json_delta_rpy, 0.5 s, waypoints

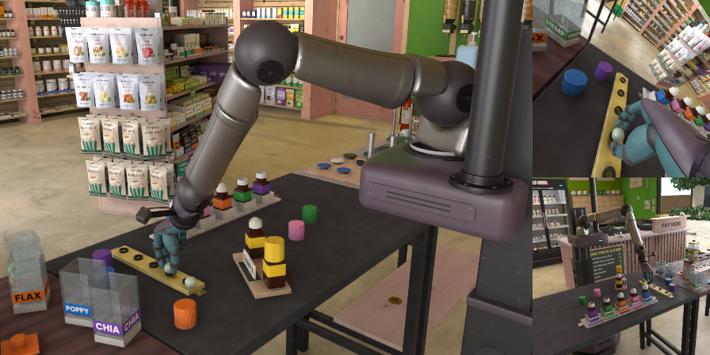R 566 252 36, 0 0 -100, 97 -24 0, 26, tips 15 26 124, 24 67 125, 6 68 125, -10 40 66, -21 39 60. Base. Camera -285 916 582, 62 -73 -30, -76 -65 0

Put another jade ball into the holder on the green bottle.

{"arm": {"position": {"x": -0.1, "y": 0.2, "z": -4.2}, "rotation": {"roll": 0.1, "pitch": -0.1, "yaw": 0.0}, "grip": 0.06, "thumb": {"thumb_x": 0.0, "thumb_y": 6.5, "thumb_z": -0.9}, "index": {"index_x": 0.0, "index_y": -4.5, "index_z": -0.9}, "middle": {"middle_x": 0.0, "middle_y": -4.9, "middle_z": -0.9}, "ring": {"ring_x": 0.0, "ring_y": 0.0, "ring_z": -2.5}, "little": {"little_x": 0.0, "little_y": 0.0, "little_z": -2.0}}, "base": {"forward": 0.3, "left": 0.0, "turn_left": 0.0}}
